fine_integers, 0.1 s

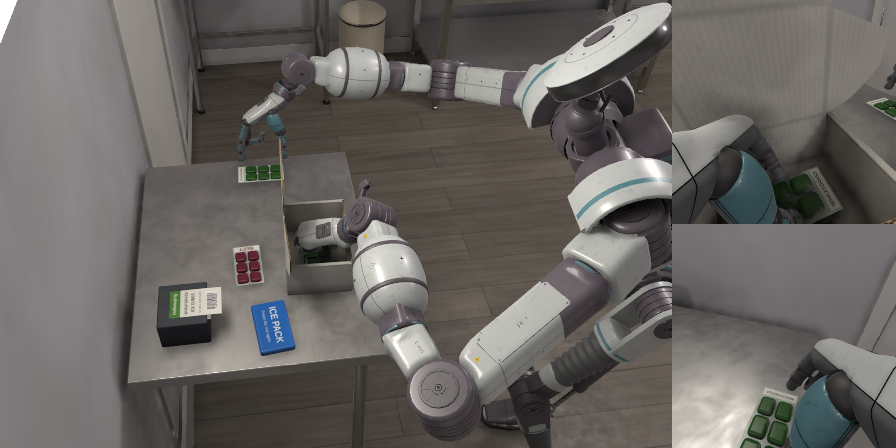R 815 -421 62, -3 42 -91, 100 7 0, 65, tips 21 0 154, 21 116 155, 9 54 92. L 668 -70 50, 2 -41 -91, -100 -6 0, 24, tips 22 -27 153, 22 -89 155, 8 -55 86. Base. Camera 663 1097 1296, -3 -71 -71, -100 3 0
81484,-42126,6161,-19032,-20426,-4161,6475,2145,29,15360,2137,11649,15518,865,5439,9224,66789,-7029,4992,20496,-19311,4407,2388,2173,-2745,15309,2216,-8862,15464,843,-5484,8578,0,0,0

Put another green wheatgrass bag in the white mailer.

81346,-40217,3962,-19011,-20420,-4171,5544,2145,929,15460,2137,10849,15618,865,5439,9024,66784,-7018,4847,20503,-19311,4375,3816,2173,-1745,15309,2116,-9862,15464,843,-5484,8878,-1,-4,3
